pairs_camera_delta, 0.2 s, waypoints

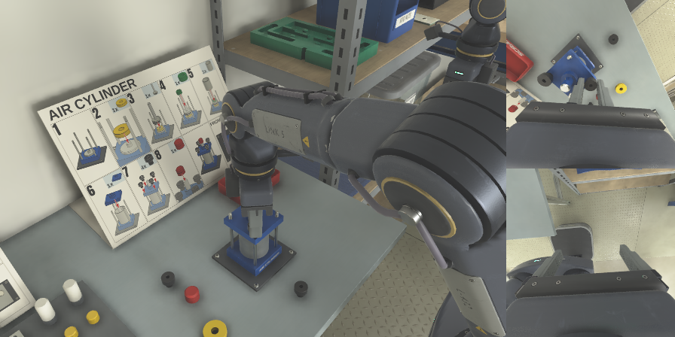R 414 -117 850, 1 78 62, 67 -47 58, 110. L 3 94 703, 1 78 63, 7 63 -78, 24. Base. Camera 650, -1 -78 -62

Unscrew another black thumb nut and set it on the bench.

R: position x=+0 y=+1 z=+0 rotation rx=+0.0 ry=+0.0 rz=+0.0 | L: position x=+0 y=+0 z=-1 rotation rx=-0.4 ry=-23.8 rz=-19.0 grip=-23 | base forward=+0 left=+0 turn_left=+0.0
